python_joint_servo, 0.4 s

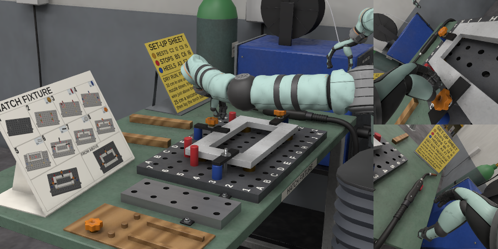R joints 31 130 -35 122 110 -38 43, 411 -444 185, 0 0 -100, 100 -8 0, 64, tips 13 1 104, 18 78 105, 3 77 105. L joints 83 30 -60 49 132 -82 -36, 611 39 76, 0 -1 -100, -5 100 -1, 10, tips 22 -46 96, 21 -68 105, 5 -68 105. Torso joints 251. Base. Camera -352 1453 623, 58 -75 -32, -79 -61 0
right.servo_j([0.539, 2.269, -0.617, 2.128, 1.915, -0.670, 0.747])
right.gripper.move(0.064)
right.move_thumb(0.013, 0.001, 0.104)
right.move_index(0.018, 0.078, 0.105)
right.move_middle(0.003, 0.077, 0.105)
left.servo_j([1.448, 0.518, -1.047, 0.851, 2.303, -1.435, -0.625])
left.gripper.move(0.010)
left.move_thumb(0.022, -0.046, 0.096)
left.move_index(0.021, -0.068, 0.105)
left.move_middle(0.005, -0.068, 0.105)
torso.move(0.251)
base.move(0.000, 0.000, 0.000)

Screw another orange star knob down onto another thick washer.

right.servo_j([0.523, 2.265, -0.582, 2.135, 1.900, -0.692, 0.785])
right.move_thumb(0.013, 0.000, 0.104)
left.servo_j([1.442, 0.532, -1.040, 0.828, 2.317, -1.460, -0.643])
left.gripper.move(0.079)
left.move_thumb(0.006, 0.022, 0.097)
left.move_index(0.020, -0.070, 0.105)
left.move_middle(0.005, -0.070, 0.105)
base.move(0.000, 0.000, -0.001)
